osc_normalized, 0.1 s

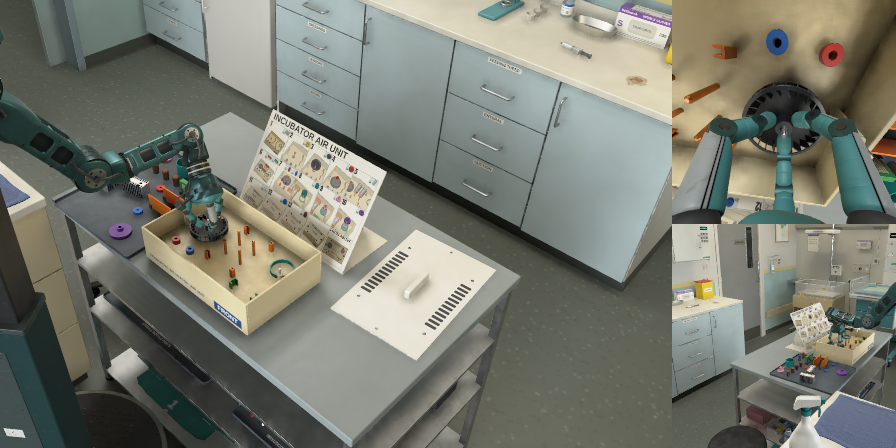R 334 -375 86, 0 -4 -100, 83 56 -2, 23, tips 0 -20 152, 17 10 152, -17 10 152. Base. Camera -1070 -787 1308, 76 4 -65, 9 -100 4

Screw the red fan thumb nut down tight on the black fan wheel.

[0.001, 0.006, 0.056, 0.000, 0.000, 0.000, 0.41, 0.000, -0.008, 0.006, 0.000, -0.002, 0.006, 0.001, -0.003, 0.006, 0.000, 0.000, 0.000]
